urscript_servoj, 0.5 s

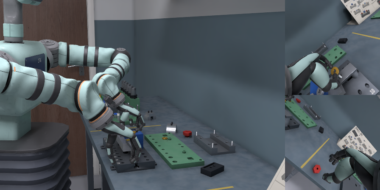R joints 58 98 -69 126 75 -46 57, 427 -326 154, 0 0 -100, 97 26 0, 36, tips 13 15 105, 20 63 106, 5 64 105. L joints 84 34 -86 116 81 -110 162, 421 8 119, 2 -16 -99, -94 -33 4, 9, tips 15 -24 91, 15 -55 91, 6 -37 55. Torso joints 310. Base. Camera 532 -1171 500, -6 98 -20, 100 6 -1
servoj([1.0194, 1.7063, -1.2050, 2.2038, 1.3113, -0.8059, 0.9871]) # right
rq_move(141) # right
set_thumb([0.013, 0.015, 0.105]) # right
set_index([0.020, 0.063, 0.106]) # right
set_middle([0.005, 0.064, 0.105]) # right
servoj([1.4691, 0.5876, -1.4950, 2.0320, 1.4158, -1.9181, 2.8222]) # left
rq_move(227) # left
set_thumb([0.015, -0.024, 0.091]) # left
set_index([0.015, -0.055, 0.091]) # left
set_middle([0.006, -0.037, 0.055]) # left
set_torso([0.310])
set_base([0.000, 0.000, 0.0000])

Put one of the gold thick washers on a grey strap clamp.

set_middle([0.005, 0.065, 0.105]) # right
servoj([1.4527, 0.5732, -1.5094, 2.0279, 1.3985, -1.9159, 2.8339]) # left
rq_move(237) # left
set_thumb([0.015, -0.027, 0.089]) # left
set_index([0.015, -0.053, 0.090]) # left
set_middle([0.006, -0.037, 0.057]) # left
set_base([0.000, 0.000, -0.0001])
